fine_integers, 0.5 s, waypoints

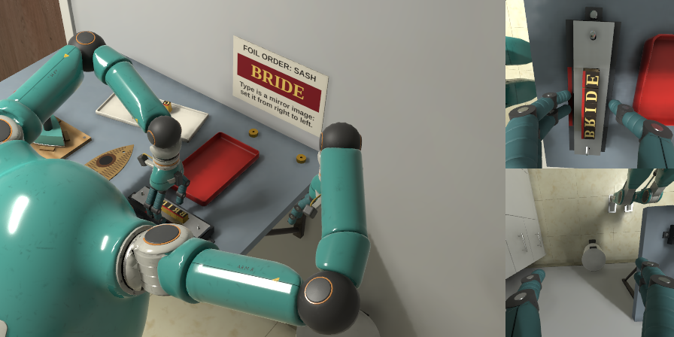R 351 -396 220, 0 0 -100, 0 100 0, 126, tips 0 -75 146, 12 74 147, -12 74 147. L 326 12 41, -2 0 -100, 100 0 -2, 54, tips 0 36 146, 12 -35 147, -12 -35 147. Base. Camera -447 -784 1207, 59 42 -68, 60 -80 3
35113,-39569,22003,-4,-31385,4,12610,0,-7490,14558,1152,7365,14673,-1152,7365,14673,32558,1210,4117,-22141,-22106,199,5445,0,3647,14562,1151,-3509,14652,-1151,-3505,14675,0,0,0

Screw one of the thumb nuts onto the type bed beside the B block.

35114,-39592,22012,-4,-31385,5,12610,0,-7487,14559,1152,7361,14675,-1151,7361,14675,32536,1171,8083,-22144,-22108,197,5438,0,3682,14529,1151,-3600,14680,-1152,-3489,14684,-4,-18,0
